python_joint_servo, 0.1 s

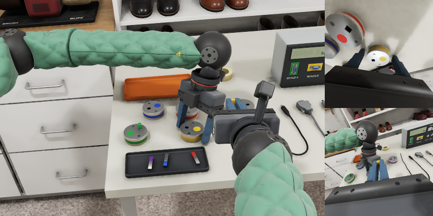R joints 107 -13 -109 77 -131 -12 -118, 640 599 162, -9 97 -21, 100 8 -3, 7. L joints -53 89 56 102 -77 102 -123, 558 692 17, -21 -20 -96, 70 -71 -1, 78. Torso joints 437. Camera 552 14 585, -8 80 -59, 100 6 -5
right.servo_j([1.871, -0.229, -1.896, 1.352, -2.290, -0.202, -2.063])
right.gripper.move(0.007)
left.servo_j([-0.929, 1.549, 0.977, 1.779, -1.336, 1.783, -2.139])
left.gripper.move(0.078)
torso.move(0.437)

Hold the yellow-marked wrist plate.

right.gripper.move(0.000)
left.servo_j([-0.928, 1.546, 0.977, 1.779, -1.337, 1.785, -2.139])
left.gripper.move(0.038)
